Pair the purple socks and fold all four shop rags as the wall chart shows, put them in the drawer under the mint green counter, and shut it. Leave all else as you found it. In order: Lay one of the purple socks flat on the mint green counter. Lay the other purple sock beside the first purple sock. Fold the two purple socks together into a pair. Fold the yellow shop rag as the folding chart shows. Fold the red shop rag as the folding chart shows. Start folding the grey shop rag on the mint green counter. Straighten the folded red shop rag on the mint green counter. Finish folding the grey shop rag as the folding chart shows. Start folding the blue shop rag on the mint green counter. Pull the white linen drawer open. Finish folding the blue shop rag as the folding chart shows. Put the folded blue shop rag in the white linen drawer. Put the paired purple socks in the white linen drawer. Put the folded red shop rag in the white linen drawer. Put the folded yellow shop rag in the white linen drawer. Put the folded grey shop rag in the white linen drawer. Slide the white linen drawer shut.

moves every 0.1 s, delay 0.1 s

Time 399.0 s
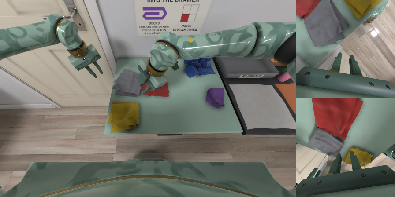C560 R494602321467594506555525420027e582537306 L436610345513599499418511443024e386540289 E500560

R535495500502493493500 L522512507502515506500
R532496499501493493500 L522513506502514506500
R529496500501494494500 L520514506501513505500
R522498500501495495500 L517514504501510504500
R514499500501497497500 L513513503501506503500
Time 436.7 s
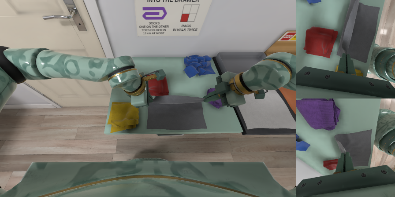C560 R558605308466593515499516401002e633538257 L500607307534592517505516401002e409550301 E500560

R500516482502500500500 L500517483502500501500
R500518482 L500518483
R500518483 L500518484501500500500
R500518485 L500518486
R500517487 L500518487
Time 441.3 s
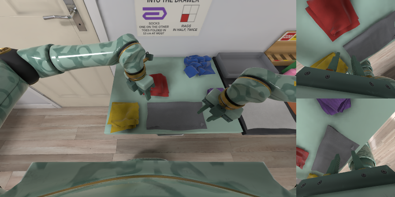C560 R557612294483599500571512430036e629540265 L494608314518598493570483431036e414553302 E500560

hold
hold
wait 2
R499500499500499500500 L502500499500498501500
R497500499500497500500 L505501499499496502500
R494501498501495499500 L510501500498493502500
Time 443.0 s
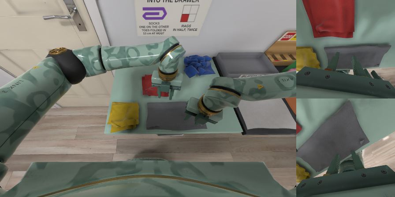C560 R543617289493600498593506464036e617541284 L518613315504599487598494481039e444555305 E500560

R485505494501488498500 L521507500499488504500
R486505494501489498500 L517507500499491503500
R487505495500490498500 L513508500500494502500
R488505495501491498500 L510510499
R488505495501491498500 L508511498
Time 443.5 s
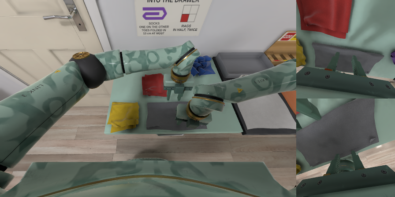C560 R536620287497600498599503484036e606542293 L527618316500599486600500498039e458556303 E500560

R488506494502492498500 L506513496501501499500
R489506495502493499500 L505514496502501499500
R492505496502494499500 L504512496
R494503497502496499500 L503508497501501500500
R497501498501498500500 L501504498
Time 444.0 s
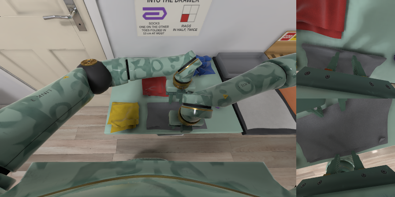C560 R531623284500600501600500497036e597544299 L530624314500599488600499497039e461560301 E500560

hold
hold
hold
R500502500 L500502499
R500505500501500500500 L500505499
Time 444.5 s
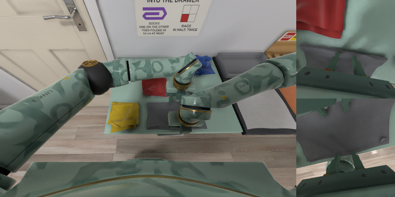C560 R530623284500600502600500498036e596545299 L530625314500599488600499497039e461561300 E500560

R500507500 L500507499
R500507499501500500500 L500508499
R500506499 L500507499500500500497
R501505499 L501505499500500500496
R500504500 L500503499
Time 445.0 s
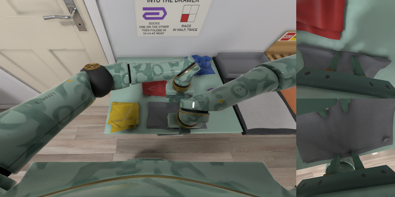C560 R530626284500600503600500498036e596547299 L530629313500599488600500497035e462563299 E500560

R500503500 L500504500500500500503
hold
hold
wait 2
L499504500500500499500
hold
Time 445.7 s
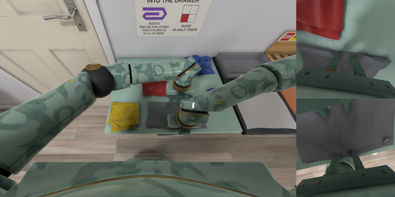C560 R530627284500600504600500498036e596547300 L531629314500599488600500496038e463563299 E500560

hold
R500503500500500499493 L499504500500500500490
L499504500500500500490
hold
R501503500 L500504500500500499504
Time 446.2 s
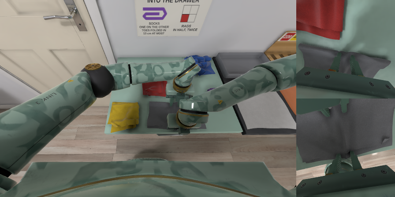C560 R530627284500600504600500498029e595547300 L531629314500599488600500496028e463563299 E500560

R501503500500500500494 L500504500500500499496
hold
L499504500
hold
R501503500499500500493 L499504500499500500492
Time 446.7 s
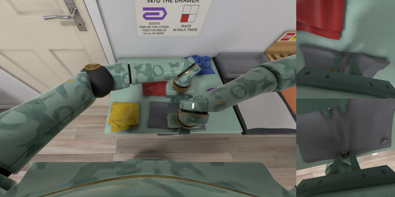C560 R530627284500600504600500498023e595547300 L531629314500599489600500496024e462563300 E500560

Le499506498
R501503500500500500494 L500504500500500500494
hold
R501503500500500499496 L500504500500500499496
hold
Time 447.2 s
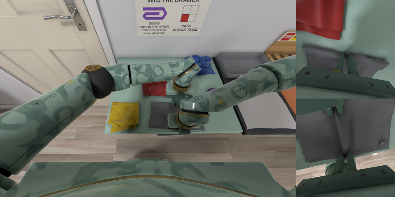C560 R530627284500600504600500499005e596547300 L531629314500599488600500496005e462563299 E500560

R501503500499501500495 L500503500499500500495
hold
R501503500500500500500
hold
hold
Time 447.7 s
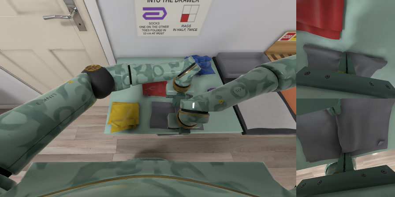C560 R530627284500600504600500498002e596547300 L531629313500599488600500496002e462564299 E500560

hold
R500499500 L499500501500499500500
R500495501500499499500 L500496501500498500500
R499489502 L500490502500497500500
R498483502500499500500 L500483502500497500500
R498478503 L499478504
R498474506 L498474506500500501500
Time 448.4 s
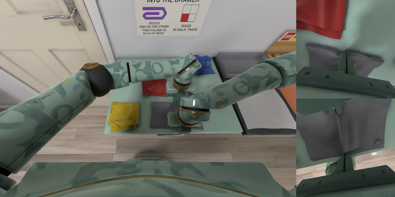C560 R530622285500600504600500500002e595544300 L531625314500599488600500500002e461562300 E500560

R497469509500500501500 L497469508
R495465511499500502500 L495465510500500502500
R494463513499500502500 L494463512500500502500
R492463514500500502500 L492462514500500503500
R488462517500500504500 L488462516500501504500
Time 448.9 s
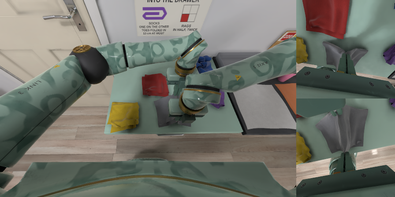C560 R528606290498600503600502500002e598533299 L529608319498599488600502500002e461550303 E500560

R483461519500500505500 L484461517500501506500
R478461521500500507500 L479460520500501507500
R475463521500500508500 L476462520500500508500
R479470518500500507500 L479470517500500507500
R485479513500500506500 L485479512500500506500
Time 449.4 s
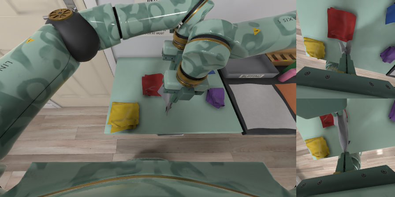C560 R519586299488599503599512500002e597523299 L520588329488599488599512499002e460533305 E500560

R492489507 L492489506
R497496502 L497496502
hold
hold
hold
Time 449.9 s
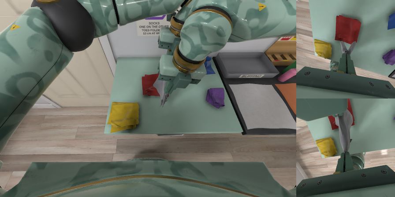C560 R515580303483598503599517500002e596522299 L515583332483598488599517499002e461528305 E500560

hold
hold
hold
hold
hold
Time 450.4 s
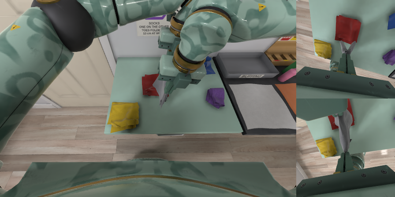C560 R515580303483599503599517500002e596522299 L515583332483598488599517499002e461528305 E500560

hold
hold
hold
hold
hold
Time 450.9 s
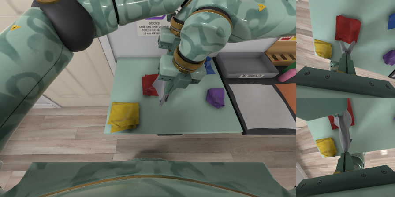C560 R515580303483599503599517500002e596522299 L515583332483598488599517499002e461528305 E500560

hold
hold
hold
hold
hold
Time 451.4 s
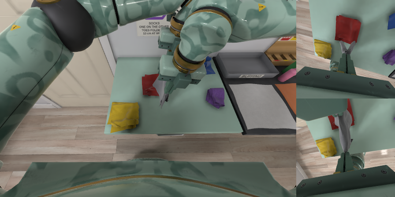C560 R515580303483599503599517500002e596522299 L515583332483598488599517499002e461528305 E500560

hold
hold
hold
hold
hold
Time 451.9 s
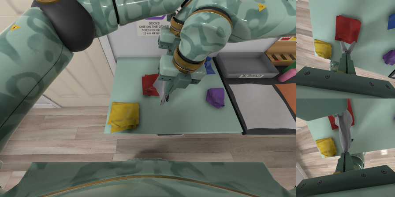C560 R515580303483599503599517500002e596522299 L515583332483598488599517499002e461528305 E500560

hold
hold
hold
hold
hold
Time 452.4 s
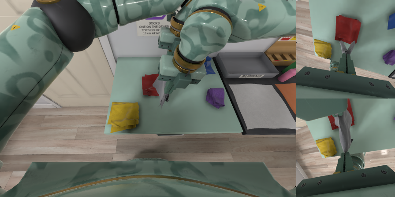C560 R515580303483599503599517500002e596522299 L515583332483598488599517499002e461528305 E500560

hold
hold
R494500501501500501500 L495499502500500501500
R488500504501500503500 L488499504501500503500
R478500508502500504500 L478500508502500504500
R470499512502499506500 L469500512502500506500
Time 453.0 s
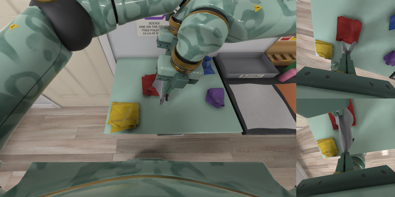C560 R513580304482598504598518500002e594522300 L513583333481598488598519499002e460528305 E500560

R461499515503499508500 L460499516503500508500e478496504
R456500517503499509500 L455499517503500509500
R452500517503500509500 L452500517503500509500
R450500517503500509500 L451500518502500509500
R450499516503499509500 L451499517502501509500
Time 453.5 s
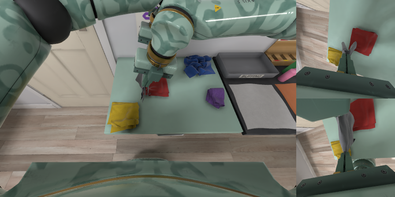C560 R493581312470595507595530502002e581526306 L493583341469595493595531500002e448525307 E500560

R453499515503499509500 L453499515501500508500
R452500513502500509500 L452500513501500507500
R450502512501500508500 L451501512500500507500
R447503512500500508500 L448503512500501507500
R445505512501500508500 L446505512500500508500
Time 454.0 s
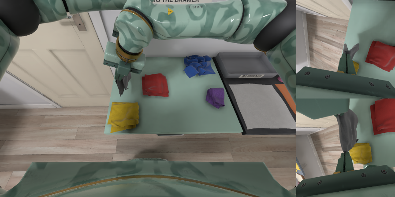C560 R467581319457590509590543504002e563532309 L467583348456590494590544500002e435522307 E500560

R447507510501500507500 L448507511501500507500
R452508509501500506500 L453508510501500506500
R463508507501500505500 L463509507500500505500e481507497
R474510504501500504500 L475511504
R486516501 L487516502
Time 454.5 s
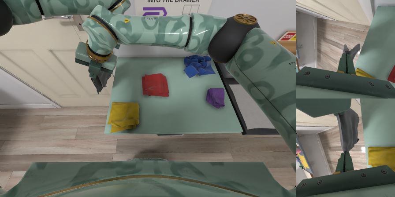C560 R442585324448585509585552504002e542539308 L442587354447585494585553500002e423522306 E500560

R494523500 L494523501
R498531499500499501500 L498530500501500501500
R499535499e498526496 L499534500
R499533499 L500532500
R500527499 L501527500
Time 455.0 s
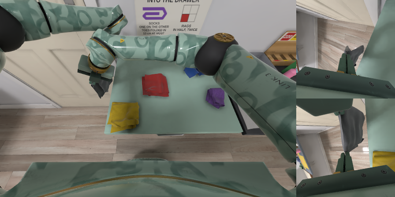C560 R438598325446584509584554504002e538548306 L438600354445583494584555500002e422531306 E500560

R504518499 L504518500
R509511499 L508511500501501499500
R516506499500500499500 L515506500
R521505499500500498500 L521504500500500498500
R526504499500500498500 L527504500500500498500
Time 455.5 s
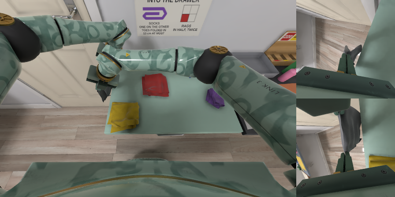C560 R441607325446584509584554504002e541553305 L441610354446584495584554500002e425538307 E500560

R529504499500500498500 L529504500500500498500
R529505499499500498500 L529504499501500498500
R528506499499500497500 L528505499501500497500
R527508499499500497500 L527508500500500497500
R527509500500500497500 L527510500500500497500
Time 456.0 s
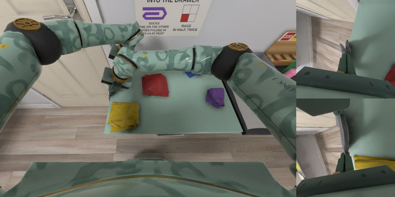C560 R455610325450586509586550504002e553553307 L455612354450586495586550500002e435541308 E500560

R528512500500500496500 L528511500501500496500
R527513499500500496500 L527512500501500496500
R526513499500500495500 L526513500500500495500
R526513499500500495500 L526514500500500495500
R525513500500500494500 L525513500501500494500
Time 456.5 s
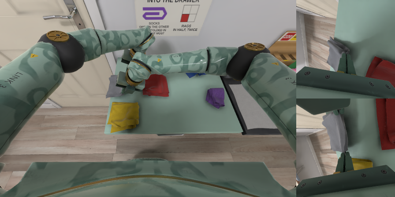C560 R469616325455589510590544504002e563553307 L469619355456589494590545500002e447547307 E500560

R524514499499500492500 L524513500501500492500
R520512499499500492500 L520512500501500492500
R515509499500501493500 L514509500501500494500
R508505499 L509505499501500496500
hold
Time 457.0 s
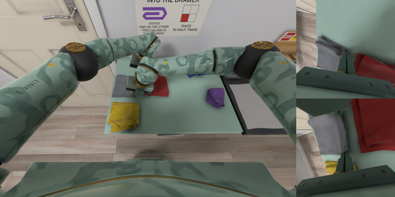C560 R481623326466594510594533503002e567552307 L480625355466594495594534501002e454552305 E500560

L500499500
hold
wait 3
L500499501
hold
hold
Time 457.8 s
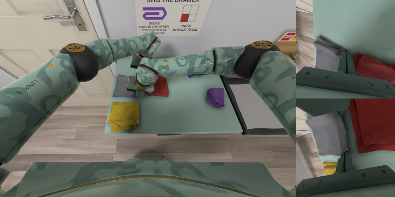C560 R481623326467594510595532503002e567551307 L481626355468594495595532501002e454552305 E500560

hold
R500500499500499500510 L500500500499500500510
R499501499500499500516 L500501500499500500516
L500502500500500500500
R499500499
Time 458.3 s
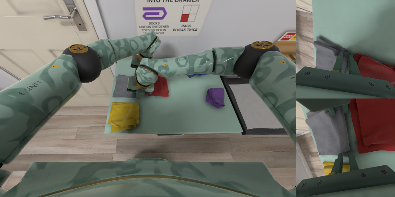C560 R481624325467594510595532504018e566552307 L481626355468594494595533501018e455552304 E500560

R501496499500501499500 L501495499
R503490498e503497501 L503489499500500498500
R505482496500501499500 L505482499500501497500
R507478496500501498500 L506478499500501496500
R508477497 L506477499500501496500
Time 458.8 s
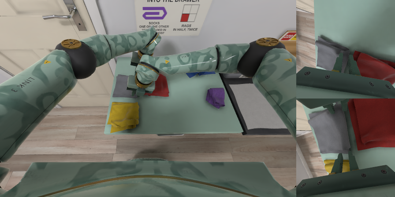C560 R482619324469594510595531502018e568550307 L483621355470595495595530500018e453550305 E500560

R510479497499501498500 L504479498499501496500
R513483498499502498500 L503482498499502496500
R515487499499502498503 L501485498499504496503
R519489500498502498500 L500487498499508496500
R524489501498503497500 L500487497499510496500
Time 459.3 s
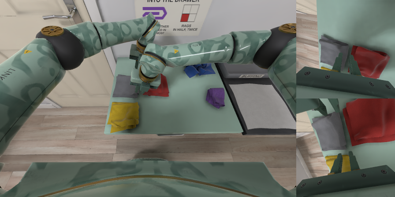C560 R489610323472596510596528499021e573542308 L484612354477597495597523495021e447544307 E500560

R528489501498504497500 L501488497498512496500
R530489501498505497500 L501488496498514495503e487497501
R532490501497506497500 L500489496498517495500
R533491500497506497504 L500490496498518495500
R534492501498506497500 L500491496499518496500
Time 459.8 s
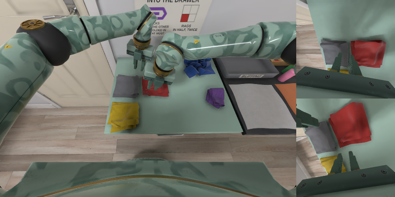C560 R504605324478597508597523490023e584537306 L485606353484599497594514470024e440541308 E500560

R533493501498506498500 L500491495499519496503
R531494501498506498500 L500492496499519496500
R529494501498505498503 L500494496499519496500
R526495502498505498500 L501496496499518496500
R522497502498505498500 L500497496500517496500
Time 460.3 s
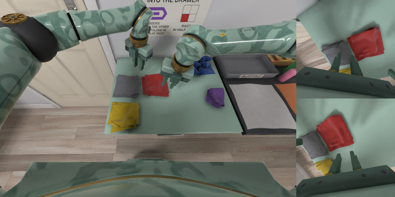C560 R520601325482598507596520480028e596533300 L485603351490600499579507439027e433538308 E500560

R519498502499505499500 L500498496500516496500
R517499503499504499500 L501499496500516497503
R516499504499504499500 L502499496500517497500
R516499506499505499500 L502500497501517497500
R515499507500505500500 L502500496501518497500
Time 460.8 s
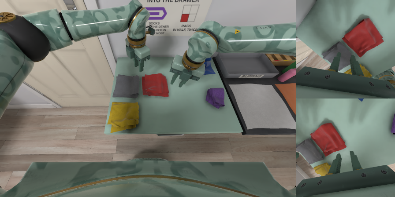C560 R530601327484598506594517472028e603532296 L485602349497600501557503418030e429538308 E500560

R515499508500505500500 L502499496501518497500
R515499508499505500500 L503499496501519497500
R515499510499505499503 L503499496501519496500
R515499511499505499500 L503500496501519497500
R514499511500504500500 L503499496502519497500
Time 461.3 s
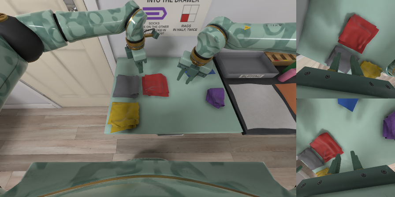C560 R538600332485599506591517463031e607532293 L487602348503600503527502404030e425538307 E500560

R513499511500505500500 L504499496503519497500
R513499512499505500500 L504499496503519497500
R512499512499504499500 L504500496502519498500
R512499513500504499500 L504500496502518498500
R511499512500504500500 L504499496503518498500
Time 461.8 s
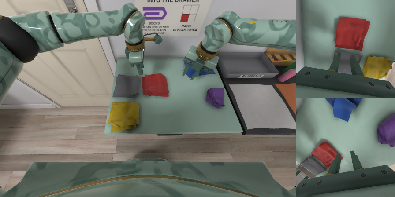C560 R544600338486599506588516455031e608532292 L489602346509600505492505400030e422538307 E500560

R511499511500504500500 L503499496503517498503
R510499511500504500500 L503499496503516498500
R509499511500504500500 L503500497502514498500
R508500510499504500500 L503500497502514498500
R508500509499503499500 L503499497502513498500
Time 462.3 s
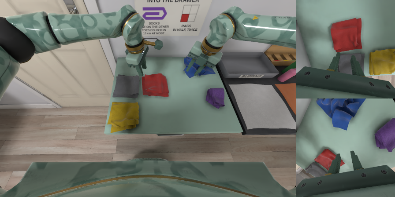C560 R549600345486599507585516449031e608532292 L491602344514599506465510407033e420538306 E500560

R507499509500503499500 L503499497503511499500
R506499508500502500503 L503499498503510499500
R504499506500502500500 L502500498502508499500
R504499505 L502500498501506499500
R502499504501501500500 L501499498501504500500
